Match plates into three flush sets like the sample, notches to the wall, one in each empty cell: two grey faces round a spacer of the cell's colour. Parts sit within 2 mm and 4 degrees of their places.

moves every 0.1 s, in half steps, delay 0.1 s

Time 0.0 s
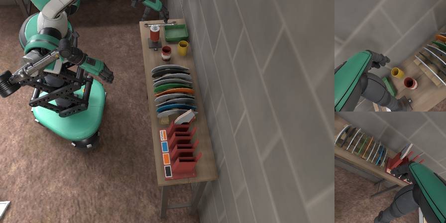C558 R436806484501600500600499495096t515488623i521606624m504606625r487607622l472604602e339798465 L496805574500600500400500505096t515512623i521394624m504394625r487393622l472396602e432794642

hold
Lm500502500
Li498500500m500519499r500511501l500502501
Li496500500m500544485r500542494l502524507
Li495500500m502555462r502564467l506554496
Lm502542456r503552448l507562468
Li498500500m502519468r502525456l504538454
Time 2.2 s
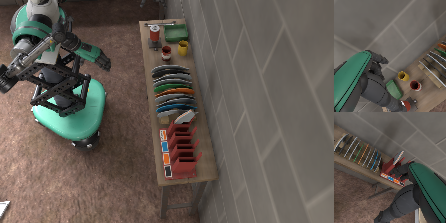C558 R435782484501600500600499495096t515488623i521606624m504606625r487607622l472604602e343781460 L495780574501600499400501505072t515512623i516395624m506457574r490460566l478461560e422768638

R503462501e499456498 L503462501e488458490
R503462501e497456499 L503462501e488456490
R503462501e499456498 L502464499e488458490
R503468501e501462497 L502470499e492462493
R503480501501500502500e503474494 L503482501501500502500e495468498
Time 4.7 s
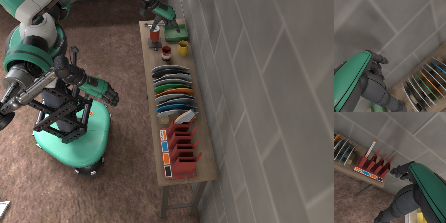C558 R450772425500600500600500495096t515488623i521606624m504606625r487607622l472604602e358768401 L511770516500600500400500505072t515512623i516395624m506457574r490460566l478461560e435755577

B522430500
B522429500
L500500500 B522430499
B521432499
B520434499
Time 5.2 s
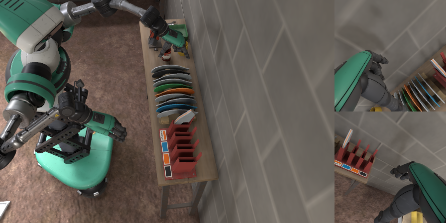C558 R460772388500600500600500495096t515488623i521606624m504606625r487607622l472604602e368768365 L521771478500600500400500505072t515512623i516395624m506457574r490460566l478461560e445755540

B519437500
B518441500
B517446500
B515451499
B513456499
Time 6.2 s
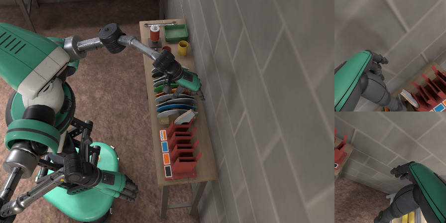C558 R472772341500600501600500495096t515488623i521606624m504606625r487607622l472604602e379768319 L533771432500600500400500506072t515512623i516395624m506457574r490460566l478461560e456755494

hold
hold
hold
hold
hold
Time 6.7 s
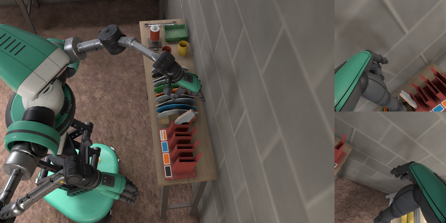C558 R471772342500600500600500495096t515488623i521606624m504606625r487607622l472604602e379768318 L533770432500600500400500506072t515512623i516395624m506457574r490460566l478461560e456755493

hold
hold
hold
R499498503
hold
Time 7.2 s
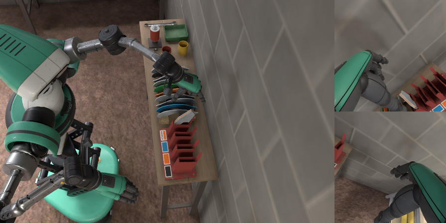C558 R471772341500600500600500495096t515488623i521606624m504606625r487607622l472604602e379768317 L533771431500600500400500506072t515512623i516395624m506457574r490460566l478461560e456755493

Lt500499500i500501500
R498510513500506500500 L499502503495498503500t500494502i500506502
R495522530500514500500 L499506507488494507500t500489501i500511501
R493532547500520500500 L501512515476490510500t500485501i500515501
R491538557500522500500 L504516520469488514500i500512500
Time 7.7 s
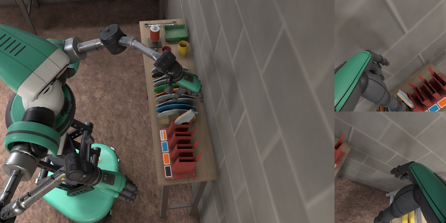C558 R471776346501600500599500486096t515488623i521606624m504606625r487607622l472604602e379768317 L533772432496600491400496502055t515501625i516407626m506457574r490460566l478461560e457757496

R492536554500520500500 L504522525460484519500t500490500i500510500
R495528541500518500500 L501524527452480521500t500488500i500512500
R497516524 L500528530447476524500t500488500i500512500
R498506510500504500500 L501532531442474526500t500489500i500511500
L501534531440472527500t500491500i500512500
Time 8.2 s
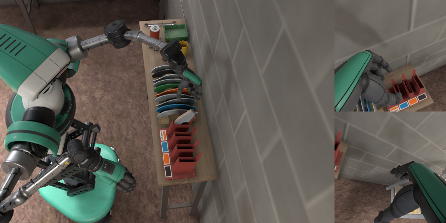C558 R470782355501600500597499474096t515488623i521606624m504606625r487607622l472604602e378764319 L533778437484584448404476490029t515484625i516424626m506457574r490460566l478461560e460768514

L499534532438472528500t500491500i500512500
L496532531440472527500t500491500i500511500
L495534530439472526500t500489500i500506500
L493534526439470526500t500498499i500504499
L493536526439470526500t501489497i502513496m500500498r500500498l501499498
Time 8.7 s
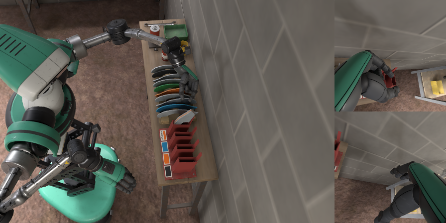C558 R470782355501600500597499474096t515488623i521606624m504606625r487607622l472604602e378765319 L532785443488540409416447488009t515471625i516437626m506457574r490460566l478461560e455786535

L492534524439470526500t500497500i500501500m500499500r500500499l501500500
L492534523440470527500t500495499i500503499
L492532523440470527500t501489497i501509497m500500498r500499498l500500499
L492532523440470527500t499501501i499497501m500500501r500500501l500500501
L492530523440470527500t500497500i500501500m500501500r500499500l500499500
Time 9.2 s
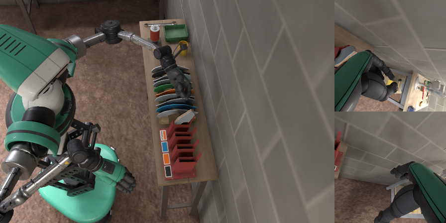C558 R470782355501600500597499474096t515488623i521606624m504606625r487607622l472604602e378765319 L531791449512486402433425502000t516462622i517447623m506456573r490460565l479461558e443801548

L491528521440470527500t499506502i498491502m500500502r500500501l500500501e459522533
L491524518446470526500i499495501e466506529
L492518515452474525500e475508520
L490518512457478525500e479536507
L489518510456478528500e475578491
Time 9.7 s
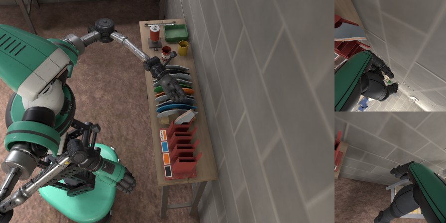C558 R470782355501600500597499474096t515488623i521606624m504606625r487607622l472604602e378765319 L530796455542451423449418524005t515467624i516439625m506456575r490460566l478461559e435807554

L490518512452476530500e468612474
L491518518451472535500e461626457
L490520523451470540500
L487522527451470544500
L485524528451470549500
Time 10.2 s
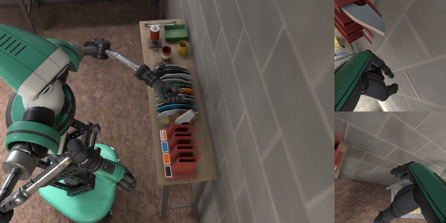C558 R470782355501600500597499474096t515488623i521606624m504606625r487607622l472604602e378765319 L528801461573445460467420550005t515467624i516439625m506456575r490460566l478461559e426835543

L485522531452470550500
L486520533454470554500
L484520533455472556500
L484518533457474556500e507514467
L485518535461476559500e521498480
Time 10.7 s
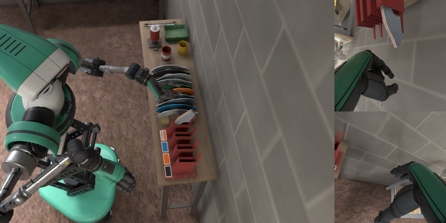C558 R470782355501600500597499474096t515488623i521606624m504606625r487607622l472604602e378764319 L525808471598478498487435574005t515467624i516439625m506456575r490460566l478461559e421848529

L488518538462476561500e531494477
L495524537464476564500
L501528536467476565500
L509534534469478566500
L517542532469478566500
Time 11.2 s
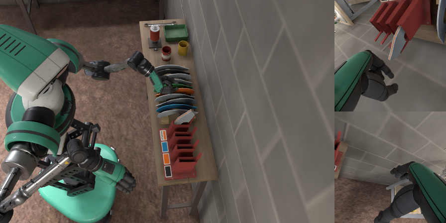C558 R470782355501600500597499474096t515488623i521606624m504606625r487607622l472604602e378764319 L524817481592536516501458591005t515467624i516439625m506456575r490460566l478461559e431845523

L525548525470478568500
L530554518473478569500e554462478
L532558510473480569500e552456484
L534562505475478568500e551450493
L533562498476478565500e547450486
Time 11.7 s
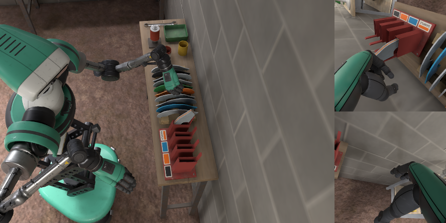C558 R470782355501600500597499474096t515488623i521606624m504606625r487607622l472604602e378764319 L530833485550585514501484599005t515467624i516439625m506456575r490460566l478461559e445835518

L533562494476476562500
L529560487477478555500
L524560485481478549500
L514562488486484534500
L507564492493494517500
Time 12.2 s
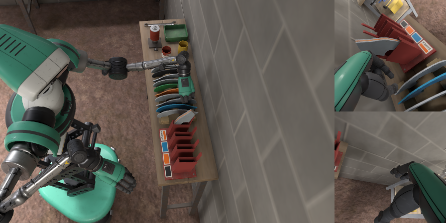C558 R470782355501600500597499474096t515488623i521606624m504606625r487607622l472604602e378764319 L535849482504600501487500599005t515467624i516439625m506456575r490460566l478461559e454824511

L503560496
L502550499
L500532500
L500514500500500500500
hold
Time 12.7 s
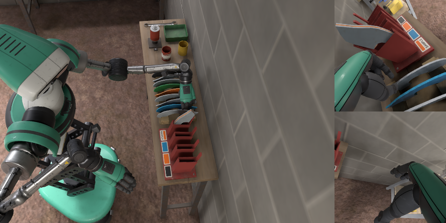C558 R470782355501600500597499474096t515488623i521606624m504606625r487607622l472604602e378764319 L535860481501600500486500599005t515467624i516439625m506456575r490460566l478461559e454826510

hold
hold
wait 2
Le501492522
Le500484538
Le500480543
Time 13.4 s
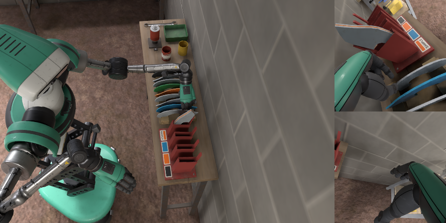C558 R470782355501600500597499474096t515488623i521606624m504606625r487607622l472604602e378764319 L535860481502600500487500599005t515467624i516439625m506456575r490460566l478461559e454824514

Le501478540
Le502476538
Le503474535
Le502470530
Le503468528
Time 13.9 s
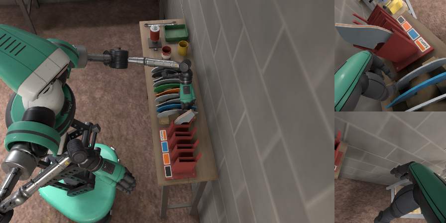C558 R470782355501600500597499474096t515488623i521606624m504606625r487607622l472604602e378764319 L535860481501600501487500599005t515467624i516439625m506456575r490460566l478461559e454818523

L501498502e504466525
Le503468523
Le504466520
Le504464516
Le504466512
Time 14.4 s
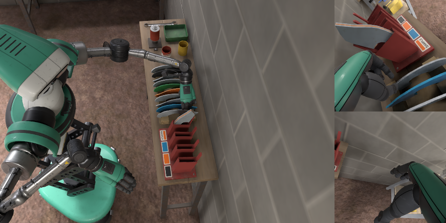C558 R470782355501600500597499474096t515488623i521606624m504606625r487607622l472604602e378765319 L536860481501600500487500599005t515467624i516439625m506456575r490460566l478461559e455809529

Le503470510
hold
hold
hold
L500508496
L501516493499500498500
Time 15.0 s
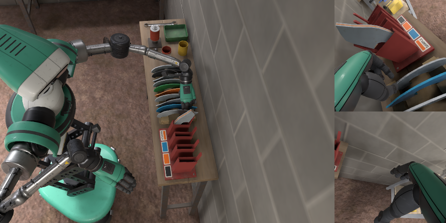C558 R470782355501600500597499474096t515488623i521606624m504606625r487607622l472604602e378765319 L536860481501600500487500599005t515467624i516439625m506456575r490460566l478461559e456805529

L499522494
L499522498
L500526500
L500530500
L500524500
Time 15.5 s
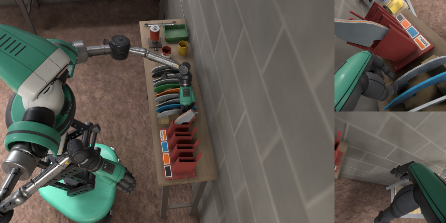C558 R470782355501600500597499474096t515488623i521606624m504606625r487607622l472604602e378765319 L536865480502600500487500599005t515467624i516439625m506456575r490460566l478461559e456807529

L500516500
L500506500
hold
hold
hold
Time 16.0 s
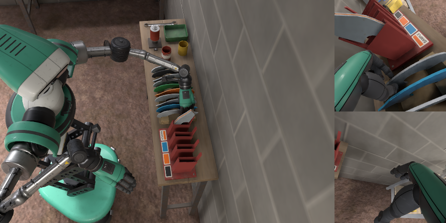C558 R470782355501600500597499474096t515488623i521606624m504606625r487607622l472604602e378765319 L536869480502600500487500599005t515467624i516439625m506456575r490460566l478461559e456809527

Lt500495500i500504500
hold
Lt500495500i501504500
Lt500496500i501505500
Lt500496500
Lt500496500i500505500
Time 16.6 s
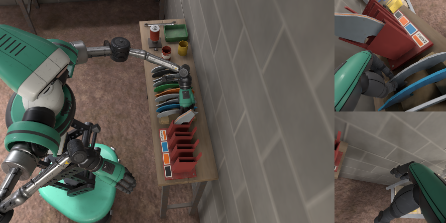C558 R470782355501600500597499474096t515488623i521606624m504606625r487607622l472604602e378765319 L536869480502600500487500599000t515462625i516445626m506456575r490460566l478461559e456809527

Lt500497499i500503499m500500499
Lt501493497i501507497m500500497r500500498l501500498
Lt501490496i502510496r500500497
Li502509496m500500497l501500497
L500488500t501490497i502510497m500500497r500500497
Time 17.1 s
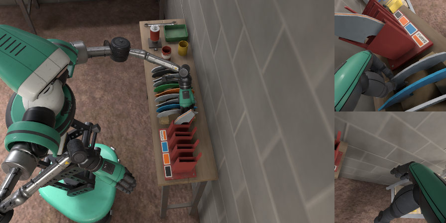C558 R470782355501600500597499474096t515488623i521606624m504606625r487607622l472604602e378765319 L536869480502600500487500599000t515461624i516446625m506456572r490460564l479461558e456809528

L500470500i501510496m500500497r500500497l501500497
L500448500m500500497
L499426498499500498500m500500497r500500497l500500498
L487406493494504492500m500500497l500500498
L469392489483508480500
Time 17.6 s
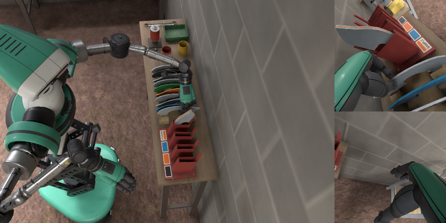C558 R470782355501600500597499474096t515488623i521606624m504606625r487607622l472604602e378765319 L535855480505600498487502599000t515461624i516446625m506456567r490460559l479461554e455804533

L446388488473512471500m500500497r500499498l500499498
L426390489468516465500
L414396487465520460500
L411404486461522457500m500499498r500499499l500499499
L418416482461518455500
